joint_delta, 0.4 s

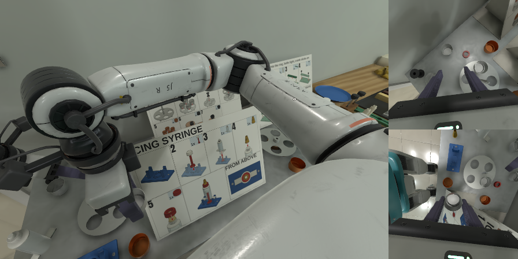R joints 92 17 -81 114 -84 98 16, 330 -17 1007, 0 -1 -100, 99 -14 0, 54. L joints 105 33 -122 92 -82 44 13, 572 119 921, 29 -27 -92, -68 -73 0, 68. Torso joints 387. Base. Camera 138 -47 1360, 59 -41 -69, -57 -82 0

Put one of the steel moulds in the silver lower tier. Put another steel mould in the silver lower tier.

R472363453287434457417492 L432514529335573531342500 B500500500
